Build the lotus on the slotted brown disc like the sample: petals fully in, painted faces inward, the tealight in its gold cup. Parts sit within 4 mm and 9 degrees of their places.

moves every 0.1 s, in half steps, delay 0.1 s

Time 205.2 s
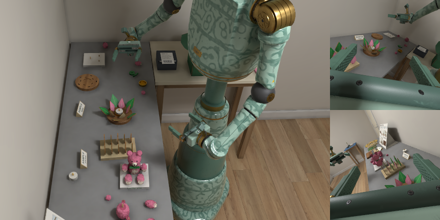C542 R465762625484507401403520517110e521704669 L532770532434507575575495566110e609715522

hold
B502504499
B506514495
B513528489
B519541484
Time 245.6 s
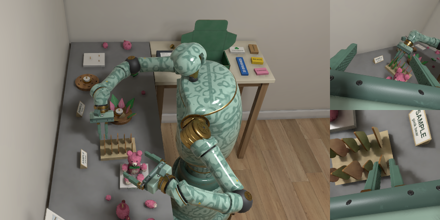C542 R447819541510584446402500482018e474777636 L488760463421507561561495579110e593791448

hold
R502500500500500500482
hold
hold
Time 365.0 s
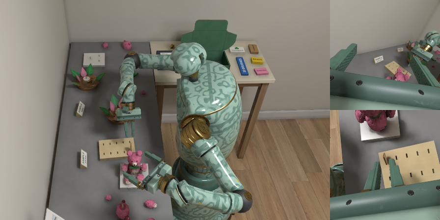C542 R479807537511583446402500480018e474766640 L488760463421507561561495579110e593791448

hold
hold
hold
hold
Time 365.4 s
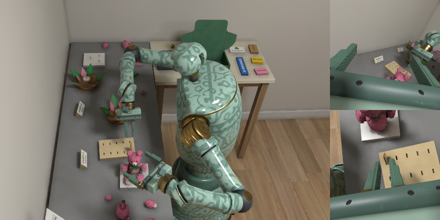C542 R479807537511583446402500480018e474762640 L488760463421507561561495579110e593791448

R502524492
R506548483498500500500
R507558477
R506554481
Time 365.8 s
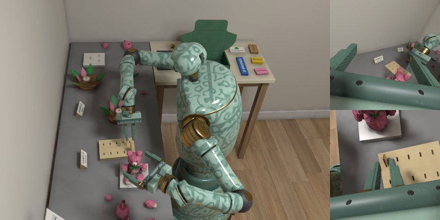C542 R480813535511583445402500480018e473765639 L488760463421507561561495579110e593791448

R505540487
R504526493
hold
R500502500
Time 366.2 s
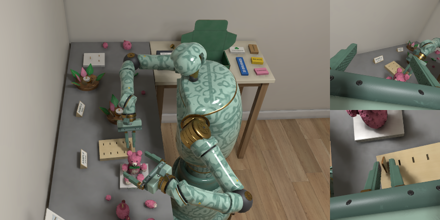C542 R481821532511583445402500480018e473771635 L488760463421507561561495579110e593791448

R500500500
R500500500500500500482
hold
hold
hold
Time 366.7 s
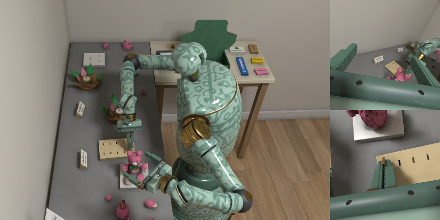C542 R481821532511583445402500480002e473771635 L488760463421507561561495579110e593791448

hold
hold
R502470500
R499442504
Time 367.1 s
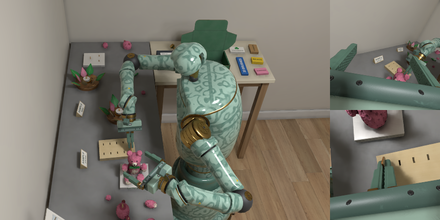C542 R481821532511583445402500480002e473770635 L488760463421507561561495579110e593791448

R490426525500506498500
R481428549503516495500
R465436584506532491500
R456448609508544490500
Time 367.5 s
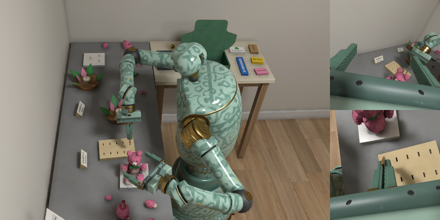C542 R478806539509583445401502488002e475761645 L488760463421507561561495579110e593791448

R449458622509556488500
R446466625509564486500e544464598
R443476627507570485500
R445484627505570485500
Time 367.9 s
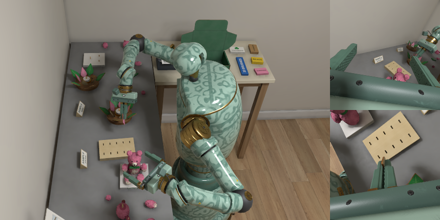C542 R466798564494586450405511530002e484755666 L488760463421507561561495579110e593791448

R445494627503572486500
R446498623500572490500
R449500620496572491500
R452500614494572490500
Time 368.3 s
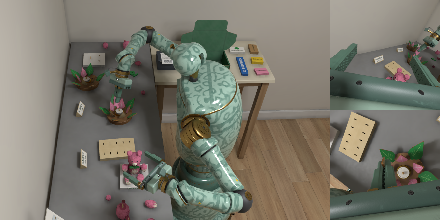C542 R455796590478588457433519572002e496755683 L488760463421507561561495579110e593791448

R450502614492572492500
R450502614489572495500
R449500618486570497500
R446500623484570499500e559506538
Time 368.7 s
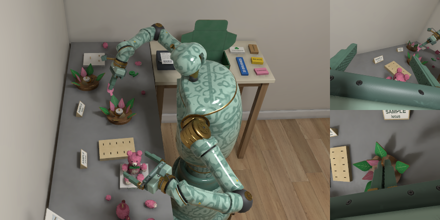C542 R445796614463586465478528593002e509758693 L488760463421507561561495579110e593791448

R445502627480568500500
R444504631477568501500
R446510632477566501500
R444514631477562503500
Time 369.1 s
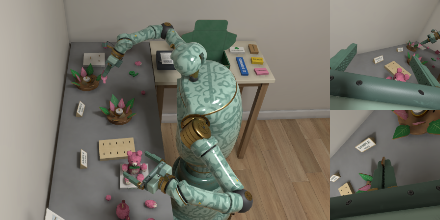C542 R433797640448582474524543587002e520761699 L488760463421507561561495579110e593791448

R446522625476556505500
R449530612480546506500
R459548575487528505500
R468562536495514503500
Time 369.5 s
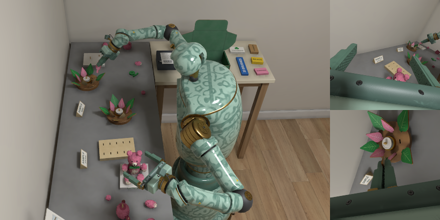C542 R422802665438577483552556565002e523764700 L489760463421507561561495579110e593791448

R476564505
R484554490
R494530490
R499510496
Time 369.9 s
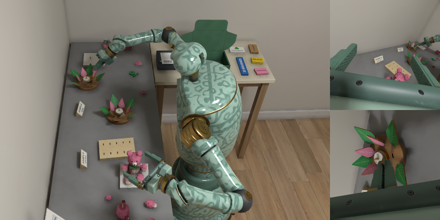C542 R417814666437576484554557562002e520768699 L488760463421507561561495579110e593791448

hold
hold
R496510507e498496500
R491520514500500502500
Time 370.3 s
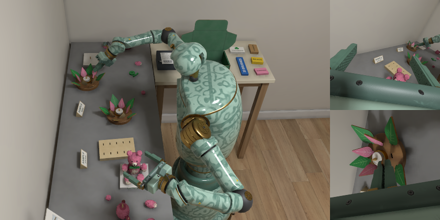C542 R417816667437576484554557562002e520768699 L488760463421507561561495579110e593791448

R488518516
R491514514
R493506513
R495504511
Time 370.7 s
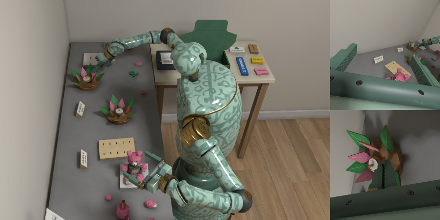C542 R415819670437576484553558562002e519769698 L488760463421507561561495579110e593791448

R498504508
R499504506504500499500
R500502498519506498500
R500500490533512497500
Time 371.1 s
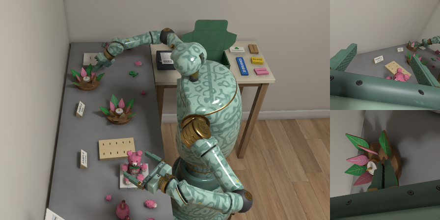C542 R414819671437576486553556564002e519769698 L489760463421507561561495579110e593791448

R500500484544514497500
R498502481544514497500
R499500485529508498500
R499496494
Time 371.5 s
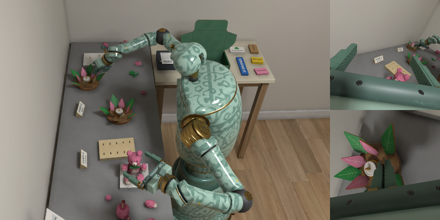C542 R414820667439577516561534572002e511767694 L488760463421507561561495579110e593791448

hold
hold
R500502500500502502500
R498504500501502504500
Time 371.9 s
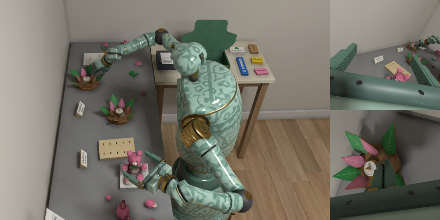C542 R414820667439577516561533572002e511767694 L488760463421507561561495579110e593791448

R496504501502492502500
R493504505500478500500
R488502510500466500500
R485502511500458500500
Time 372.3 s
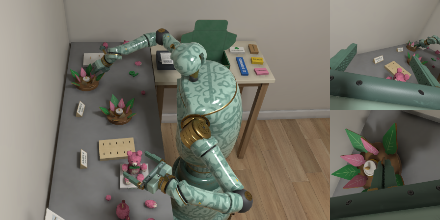C542 R413820668436576510553534577002e512768694 L488760463421507561561495579110e593791448

R483504511500450498500
R482504508500446498500
R480504508502444500500
R478504507502446502500
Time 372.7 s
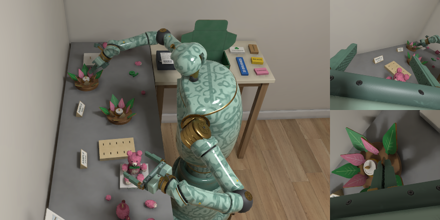C542 R409820669438577484519535592002e513768695 L489760463421507561561495579110e593791448

R476504505502448502500
R479504502502452500500
R482504498500460500500
R486504497500470502500
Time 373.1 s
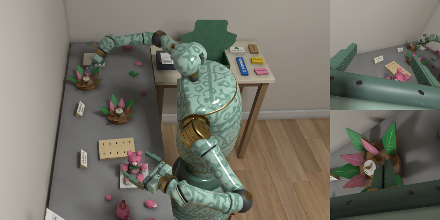C542 R404820670446577464488534593002e506770691 L489760463421507561561495579110e593791448

R495508497502490502500
R502510498502506502500
R502508498500508500500
hold
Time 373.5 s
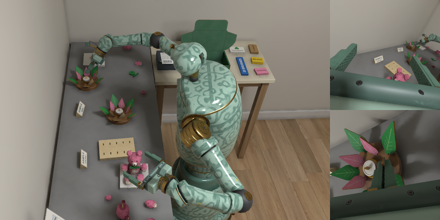C542 R404821670445576464485534593002e506771691 L489760463421507561561495579110e593791448

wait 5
R500500500500500500500
hold
hold
hold
R500500500500500500516
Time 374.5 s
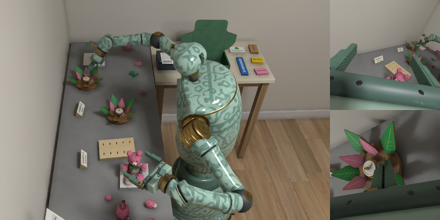C542 R404821670446576464486534593002e506771691 L488760463421507561561495579110e593791448

hold
hold
hold
R502494502
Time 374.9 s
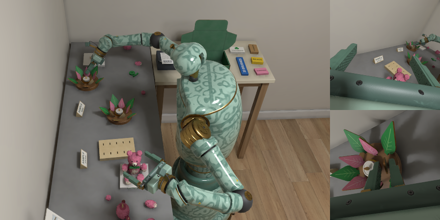C542 R404821670446576464486534593018e506771690 L488760463421507561561495579110e593791448

R510476510
R518454520
R523430526
R526416520500500500540
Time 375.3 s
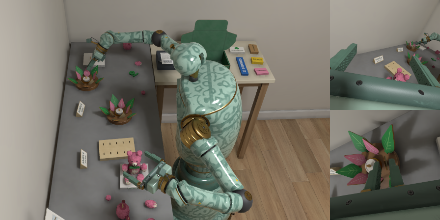C542 R407813673446576464486534593018e509768693 L488760463421507561561495579110e593791448

R530398505500500500540
R533392489500500498540
R528410486500500498510
R519436490
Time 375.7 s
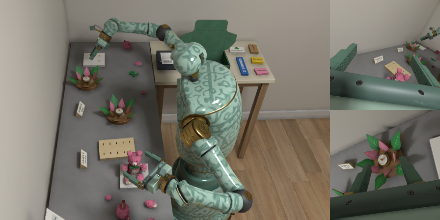C542 R412794673446576464486534593060e514762696 L489760463421507561561495579110e593791448

R510466494
hold
hold
hold
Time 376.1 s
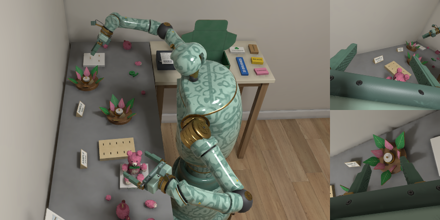C542 R414788672446576464486534593060e515759696 L488760463421507561561495579110e593791448

hold
hold
hold
hold
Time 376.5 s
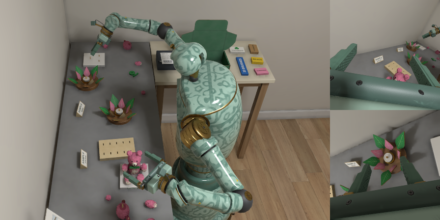C542 R414788672446576464486534593060e515759696 L488760463421507561561495579110e593791448

hold
hold
hold
hold
